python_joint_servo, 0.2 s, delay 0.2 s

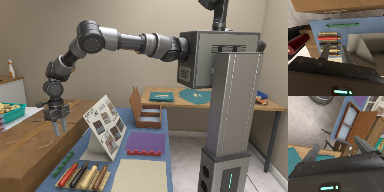R joints 110 11 -138 44 -53 70 120, 677 -193 440, -14 43 -89, -28 85 45, 110. L joints 52 108 -105 75 -44 25 -62, 77 794 217, -2 -6 -100, 80 -60 1, 35. Torso joints 913. Base. Camera -805 635 622, 93 -26 -27, -27 -96 1
right.servo_j([1.919, 0.185, -2.409, 0.764, -0.932, 1.226, 2.100])
right.gripper.move(0.110)
left.servo_j([0.906, 1.884, -1.829, 1.312, -0.771, 0.430, -1.086])
left.gripper.move(0.035)
torso.move(0.913)
base.move(0.000, 0.000, 0.000)

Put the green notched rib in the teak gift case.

right.servo_j([1.919, 0.185, -2.408, 0.765, -0.932, 1.225, 2.100])
left.servo_j([0.917, 1.865, -1.875, 1.297, -0.719, 0.412, -1.084])
